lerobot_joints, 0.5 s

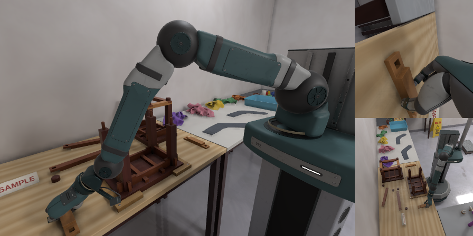R joints 23 65 89 -24 -50, 671 -272 817, 16 -57 -81, 96 26 0, 15, tips 15 26 125, 16 68 125, 7 44 66. Torso joints 701. Base. Camera 558 243 1267, -45 -83 -33, -88 47 0
{"j1.pos": 22.6, "j2.pos": 64.5, "j3.pos": 89.3, "j4.pos": -23.6, "j5.pos": -50.3, "grip.pos": 15, "thumb_x.pos": 15.3, "thumb_y.pos": 26.4, "thumb_z.pos": 124.6, "index_x.pos": 15.6, "index_y.pos": 68.2, "index_z.pos": 125.3, "middle_x.pos": 6.5, "middle_y.pos": 43.7, "middle_z.pos": 66.5, "t1.pos": 700.7, "forward.pos": 0.0, "left.pos": 0.0, "turn_left.pos": 0.0}

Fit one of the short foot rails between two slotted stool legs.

{"j1.pos": 23.4, "j2.pos": 59.3, "j3.pos": 92.6, "j4.pos": -21.6, "j5.pos": -50.5, "grip.pos": 0, "thumb_x.pos": 15.4, "thumb_y.pos": 34.3, "thumb_z.pos": 122.6, "index_x.pos": 16.5, "index_y.pos": 60.5, "index_z.pos": 123.5, "middle_x.pos": 6.5, "middle_y.pos": 44.7, "middle_z.pos": 62.7, "t1.pos": 700.7, "forward.pos": 0.0, "left.pos": 0.0, "turn_left.pos": 0.0}
